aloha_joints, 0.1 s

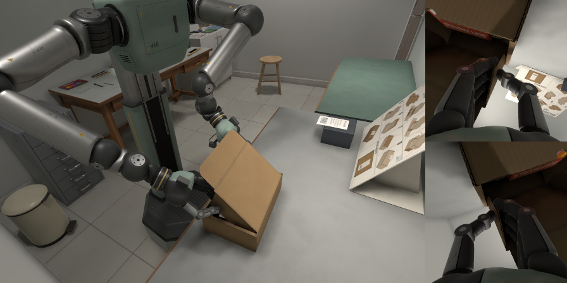R joints 68 75 -107 105 4 -6 6, 604 -325 898, 74 40 -54, -28 91 29, 0, tips 0 -8 144, 23 5 147, 0 6 147, -23 8 146. L joints 88 -9 -123 94 -64 -61 117, 566 -109 900, 83 -14 -54, -3 96 -29, 0, tips 0 8 143, 23 -5 147, 0 -7 146, -23 -9 146. Torso joints 769. Base. Camera 874 -616 1388, -55 61 -58, 78 62 -9
[1.537, -0.163, -2.140, 1.644, -1.111, -1.067, 2.043, 0.00, 0.000, 0.008, 0.143, 0.023, -0.005, 0.147, 0.000, -0.007, 0.146, -0.023, -0.009, 0.146, 1.190, 1.315, -1.868, 1.836, 0.071, -0.103, 0.108, 0.00, 0.000, -0.008, 0.144, 0.023, 0.005, 0.147, 0.000, 0.006, 0.147, -0.023, 0.008, 0.146, 0.769, 0.000, 0.000, 0.000]

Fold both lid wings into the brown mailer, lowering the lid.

[1.470, -0.175, -2.249, 1.631, -0.962, -1.266, 1.914, 0.00, 0.000, -0.013, 0.131, 0.023, 0.008, 0.140, 0.000, 0.006, 0.140, -0.023, 0.008, 0.139, 1.068, 1.276, -1.910, 1.732, 0.349, 0.039, -0.010, 0.00, 0.000, 0.014, 0.131, 0.023, -0.007, 0.141, 0.000, -0.008, 0.140, -0.023, -0.008, 0.140, 0.769, 0.000, 0.000, -0.001]
